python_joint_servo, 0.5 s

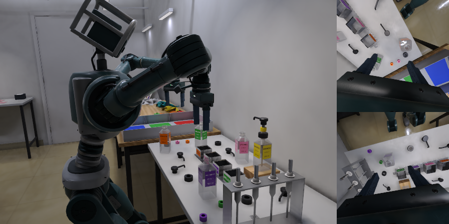R joints 130 48 -116 122 -65 82 -114, 362 -184 284, 0 0 -100, 1 100 0, 81. L joints 134 57 -124 116 -68 84 -88, 395 260 283, 1 0 -100, -66 75 -1, 82. Torso joints 396. Base. Camera 21 -1007 524, 25 95 -21, 96 -26 -4
right.servo_j([2.278, 0.844, -2.028, 2.127, -1.129, 1.427, -1.990])
right.gripper.move(0.081)
left.servo_j([2.344, 0.993, -2.165, 2.021, -1.190, 1.473, -1.530])
left.gripper.move(0.082)
torso.move(0.396)
base.move(0.000, 0.000, 0.000)

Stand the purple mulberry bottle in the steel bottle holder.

right.servo_j([2.115, 0.892, -2.168, 2.151, -1.372, 1.259, -1.996])
right.gripper.move(0.078)
left.servo_j([2.119, 1.288, -2.131, 2.250, -1.491, 1.451, -1.138])
left.gripper.move(0.078)
